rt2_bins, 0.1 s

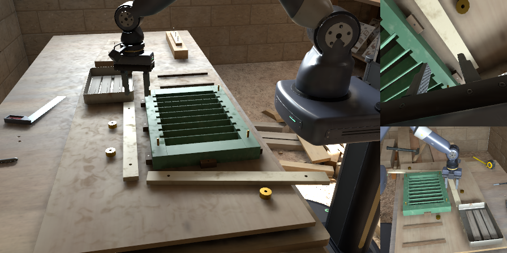R 587 -130 118, -1 0 -100, 95 -30 -1, 52. Base. Camera 564 835 520, -13 -87 -48, -99 15 0

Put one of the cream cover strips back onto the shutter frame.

0 133 128 119 128 127 142 135 128 128 128
